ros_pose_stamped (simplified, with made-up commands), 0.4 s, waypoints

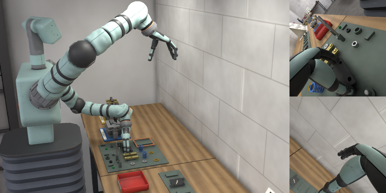R 484 -284 1464, 0 0 -100, 100 0 0, 81, tips 13 -10 103, 18 89 104, 3 90 105. L 388 104 900, 0 0 -100, 6 100 0, 64, tips 13 0 105, 20 -77 105, 5 -78 105. Base. Camera 85 -1639 1756, 22 93 -30, 97 -24 -3
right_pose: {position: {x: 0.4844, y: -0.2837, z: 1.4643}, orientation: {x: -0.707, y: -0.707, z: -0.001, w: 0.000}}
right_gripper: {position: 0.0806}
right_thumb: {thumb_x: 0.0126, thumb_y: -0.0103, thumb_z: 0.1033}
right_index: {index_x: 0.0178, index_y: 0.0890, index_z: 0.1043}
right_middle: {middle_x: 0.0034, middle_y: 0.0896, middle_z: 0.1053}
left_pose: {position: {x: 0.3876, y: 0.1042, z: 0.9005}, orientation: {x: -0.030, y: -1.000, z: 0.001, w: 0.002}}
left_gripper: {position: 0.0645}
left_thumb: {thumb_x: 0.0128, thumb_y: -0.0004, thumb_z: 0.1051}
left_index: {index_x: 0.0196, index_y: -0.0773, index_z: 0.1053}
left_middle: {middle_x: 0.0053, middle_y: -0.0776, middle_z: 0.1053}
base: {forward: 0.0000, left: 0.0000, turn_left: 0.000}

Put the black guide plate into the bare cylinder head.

right_pose: {position: {x: 0.4845, y: -0.2838, z: 1.4643}, orientation: {x: -0.707, y: -0.707, z: -0.001, w: 0.000}}
left_pose: {position: {x: 0.3873, y: 0.1096, z: 0.9438}, orientation: {x: -0.030, y: -1.000, z: 0.001, w: 0.001}}
left_gripper: {position: 0.0500}
left_thumb: {thumb_x: 0.0130, thumb_y: -0.0068, thumb_z: 0.1058}
left_index: {index_x: 0.0193, index_y: -0.0743, index_z: 0.1055}
left_middle: {middle_x: 0.0054, middle_y: -0.0746, middle_z: 0.1050}
base: {forward: 0.0000, left: 0.0001, turn_left: 0.000}
